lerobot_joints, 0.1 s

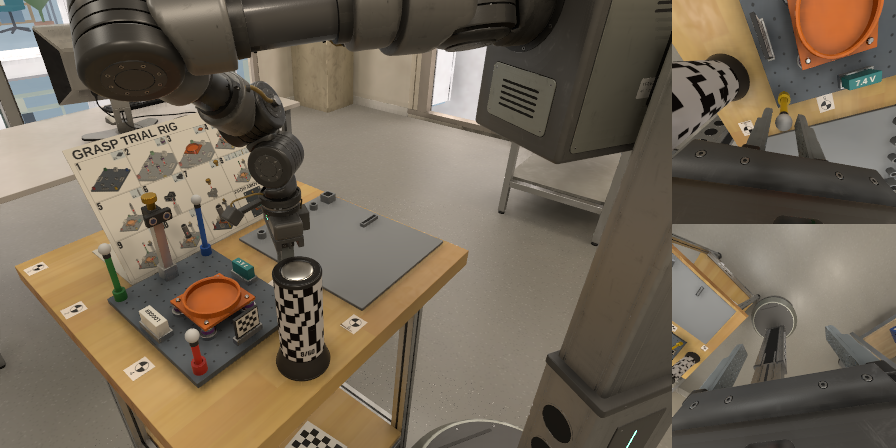R joints 134 35 -89 141 -76 42 -158, 330 -201 489, 0 0 -100, 0 -100 0, 110. L joints 69 89 -114 132 -54 -28 32, 212 474 113, 0 0 -100, 100 -2 0, 33. Torso joints 945. Base. Camera -428 604 601, 80 -28 -53, -34 -94 -1
{"right_j1.pos": 133.6, "right_j2.pos": 35.3, "right_j3.pos": -89.1, "right_j4.pos": 140.9, "right_j5.pos": -75.8, "right_j6.pos": 42.1, "right_j7.pos": -158.5, "right_grip.pos": 100, "left_j1.pos": 69.0, "left_j2.pos": 89.2, "left_j3.pos": -114.0, "left_j4.pos": 131.7, "left_j5.pos": -53.6, "left_j6.pos": -28.3, "left_j7.pos": 31.9, "left_grip.pos": 30, "t1.pos": 944.5, "forward.pos": 0.0, "left.pos": 0.0, "turn_left.pos": 0.0}

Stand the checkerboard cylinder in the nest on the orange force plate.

{"right_j1.pos": 133.6, "right_j2.pos": 35.3, "right_j3.pos": -89.1, "right_j4.pos": 141.1, "right_j5.pos": -75.8, "right_j6.pos": 42.1, "right_j7.pos": -158.4, "right_grip.pos": 100, "left_j1.pos": 71.2, "left_j2.pos": 90.9, "left_j3.pos": -111.2, "left_j4.pos": 134.5, "left_j5.pos": -58.9, "left_j6.pos": -26.6, "left_j7.pos": 34.7, "left_grip.pos": 30, "t1.pos": 944.6, "forward.pos": 0.0, "left.pos": 0.1, "turn_left.pos": 0.0}
